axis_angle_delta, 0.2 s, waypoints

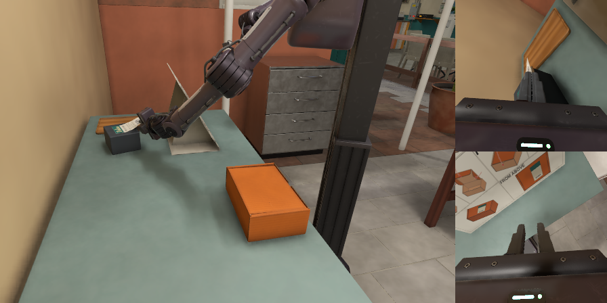R 373 -241 982, 34 0 -94, 0 -100 0, 20. L 649 52 883, 73 -63 -26, -42 -13 -90, 0. Base. Camera 82 1034 1314, 20 -87 -45, -97 -24 4

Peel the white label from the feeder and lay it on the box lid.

right position: -0.1 0.0 0.0; rotation: -0.91 0.21 0.35 0.3
left position: 0.3 0.3 2.0; rotation: 0.11 0.58 0.81 0.3; gripper: 0.0
base: 0.0 0.0 0.0
